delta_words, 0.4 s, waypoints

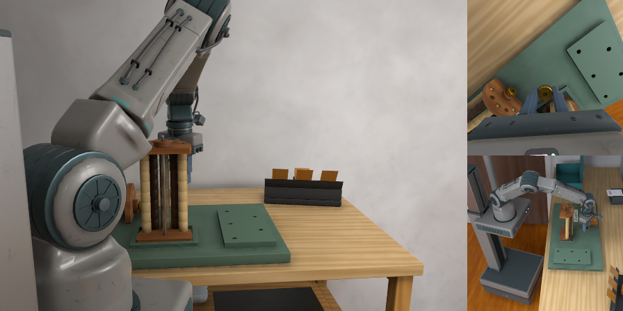R -135 292 1054, 0 100 1, 90 0 -43, 28. Base. Camera 431, 0 21 98, 100 -1 0

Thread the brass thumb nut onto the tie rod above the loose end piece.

R left 7 up 98 near 23 ccw 2 close 28 B500500500
